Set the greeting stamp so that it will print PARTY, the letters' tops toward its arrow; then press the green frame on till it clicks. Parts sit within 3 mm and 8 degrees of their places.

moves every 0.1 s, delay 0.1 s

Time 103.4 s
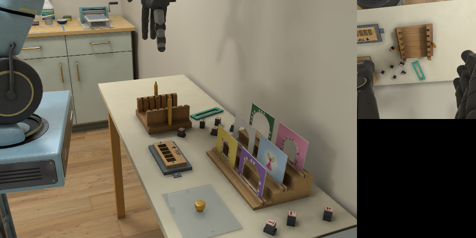C525 R479562550501600500479500598152t500408676i530590678m500590678r470590678e439443454

hold
R501500500t500503500i500497500m500497500r500497500
R502502500t500507500i500493500m500493500r500493500
R505505499t500510500i500490500m500490500r500490500
R508508498t500510499i500490499m500490499r500490499
R512511498500502500500t500509499i500490499m500490499r500490499
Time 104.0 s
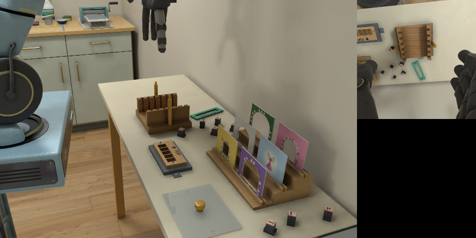C525 R480564550501600500479500598141t500416677i530581679m500581679r470581679e441443455

R516515498500503500500t500507500i500490500m500490500r500490500
R519519498500504500500t500507500i500490500m500490500r500490500
R522521498500506500500t500507500i500489500m500489500r500489500
R524523497500508500500t500507500i500489500m500489500r500489500
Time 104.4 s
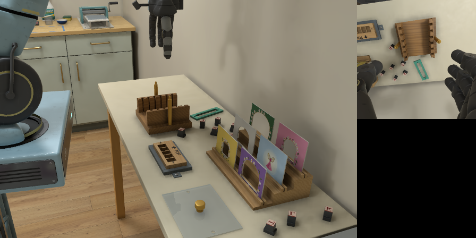C525 R487570549500600500483500599119t500425676i530568678m500568678r470568678e446446458

R525524497500508500500t500508499i500489500m500489500r500489500
R524524497500508500500t500508499i500489500m500489500r500489500
R525524497500508499500t500509499i500489500m500489500r500489500
R525524497500508499500t500509500i500489500m500489500r500489500
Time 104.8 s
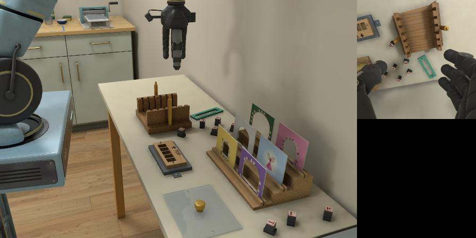C525 R496579548500600500494500600099t500433676i530556678m500556678r470556678e452450461

R525524497501508500500t500510500i500488500m500488500r500488500
R525523497501509500500t500511500i500488500m500488500r500488500
R524524497500509499500t500510500i500488500m500488500r500488500
R524524497500508499500t500510500i500489500m500489500r500489500
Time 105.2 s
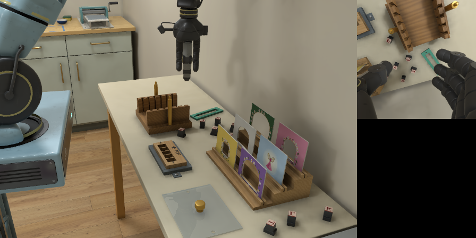C525 R508590547500600500508500600071t500445676i530540678m500540678r470540678e461456466

R524524497500508500500t500511500i500489500m500489500r500489500
R526523496500508500500t500512500i500489500m500489500r500489500
R525524496500508500500t500512500i500495500m500495500r500495500
R524524497500508499500t500512500i500495500m500495500r500495500
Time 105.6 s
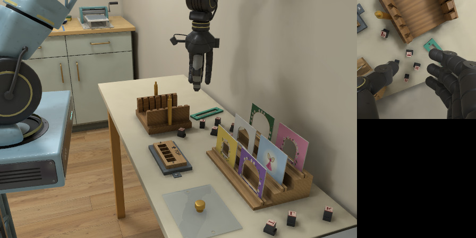C525 R517599546500600500518500598049t500456676i530529678m500529678r470529678e466461469

R524525497500508499500t500512500
R524525498501508499500t500504500i500499500m500499500r500499500
R522525498501508500500t500507498i500495499m500495499r500495499
R520523497500506500500t500501500i500499500m500499500r500499500
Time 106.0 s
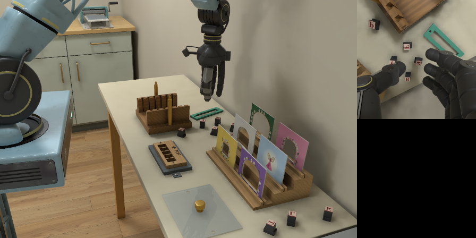C525 R527609545500600500529500596033t500468676i530524678m500524678r470524678e474468473

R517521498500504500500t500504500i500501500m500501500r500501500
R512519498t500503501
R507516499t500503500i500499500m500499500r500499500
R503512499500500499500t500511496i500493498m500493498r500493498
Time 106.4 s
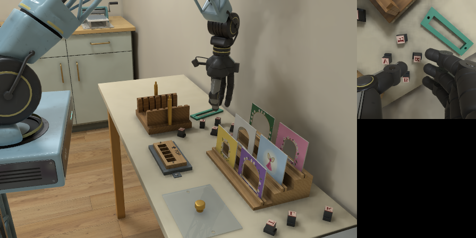C525 R535619544499600500535500594029t500472676i530524678m500524678r470524678e481476476

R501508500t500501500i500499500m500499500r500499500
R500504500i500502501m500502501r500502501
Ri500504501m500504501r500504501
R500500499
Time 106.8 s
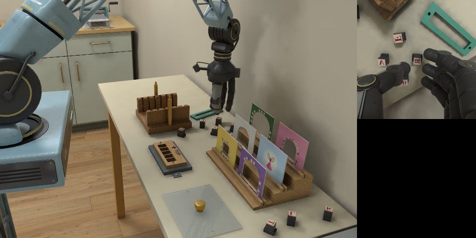C525 R535622544500600500535500594024t500475675i530523678m500523678r470523678e481477477

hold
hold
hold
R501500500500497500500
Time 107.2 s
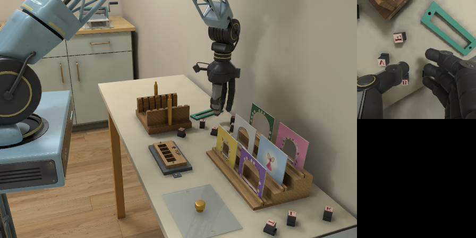C525 R535622544500600500535500594027t500474676i530524678m500524678r470524678e481477477

R503500501499492501500
R505500501497484501500
R505500502496477501500
R505499502495470500500
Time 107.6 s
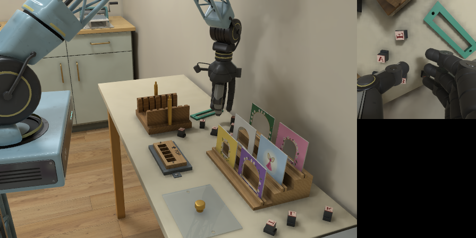C525 R537622544499600497520503598027t500474676i530524678m500524678r470524678e484479477

R505500502494465500500
R506500503494462499500
R506500502494461499500
R506499501494462498500
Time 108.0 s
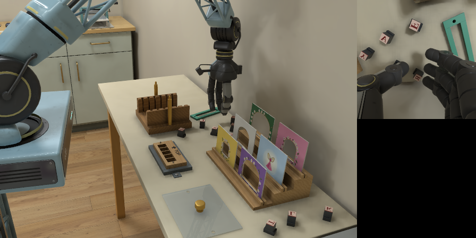C525 R539622545502599490477510597027t500474676i530524678m500524678r470524678e486482478

R505500501495462497500
R505501501495462495500
R505500501496463495500
R504500501497467495500
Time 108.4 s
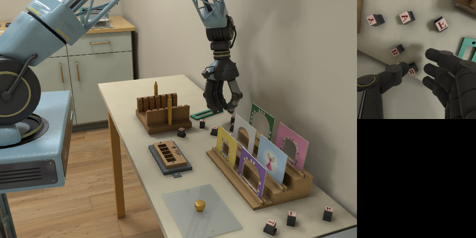C525 R542622545515598486426521564027t500474676i530524678m500524678r470524678e486481478

R505499500498473496500
R507499501499483497500
R510499502500492498500
R507500502500497499500
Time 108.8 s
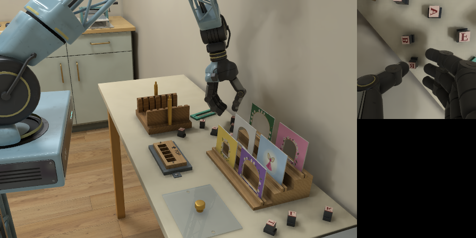C525 R545622546524597490410526536027t500474676i530524678m500524678r470524678e486480476

hold
hold
hold
R504505500501502500500
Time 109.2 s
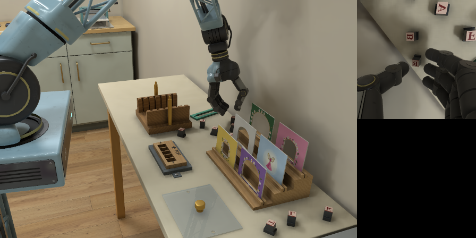C525 R546622546525596491410527534027t500474676i530524678m500524678r470524678e486481476

R507510501503504499500
R509517501504506498500
R508521502505506498500
R506520501
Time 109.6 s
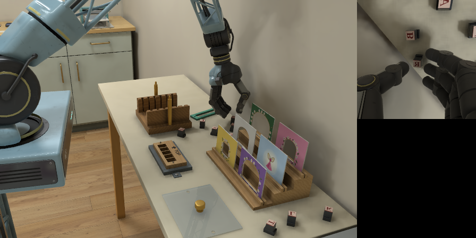C525 R549627547526596493413527541027t500474676i530524678m500524678r470524678e488484478

R503515500
R500508499
hold
hold
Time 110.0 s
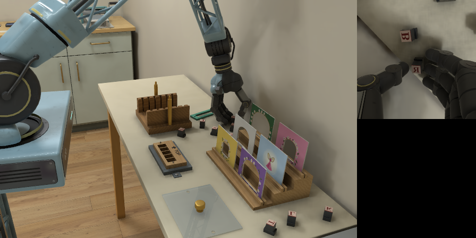C525 R550633547526596494414526543027t500474676i530524678m500524678r470524678e489486480

hold
Rt500507500m500491500
hold
Rm500492500
Rt500505500m500494499
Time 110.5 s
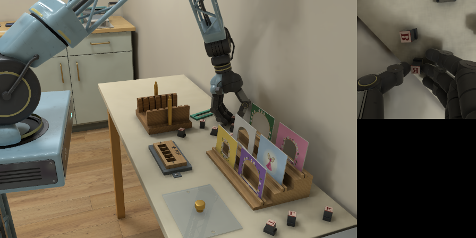C525 R550633547526596494414526543018t500478676i530524678m500519678r470524678e489486480

R500500500500501500500t500507500m500491498
Rt500509499m500488497
Rt500511498m500487497
Rt500512497m500486496
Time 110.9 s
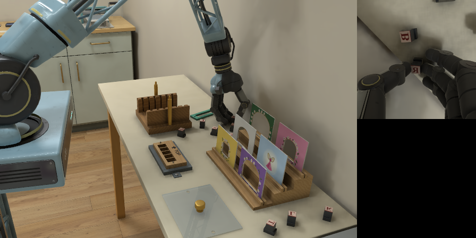C525 R550632547526596494414526544015t500480677i530524678m500518679r470524678e489486480

Rt500513496m500484494
hold
hold
R501496500
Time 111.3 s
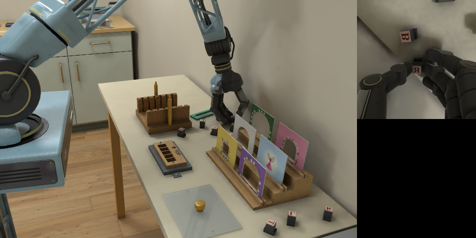C525 R550632547526596494414526544013t500482677i530524678m500519680r470524678e488486480

R500489500
R498476498
R494466495500504500500
R485466489500516500500
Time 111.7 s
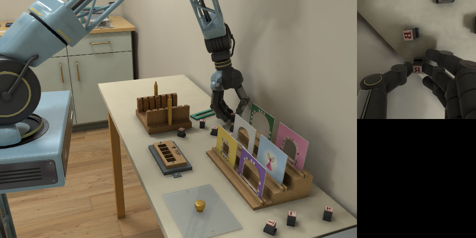C525 R549626547526596494414526544013t500483677i530524678m500519680r470524678e486481476

R475475483501528501500
R473485483501535501500
R477491483501538502500
R479497485500539502500
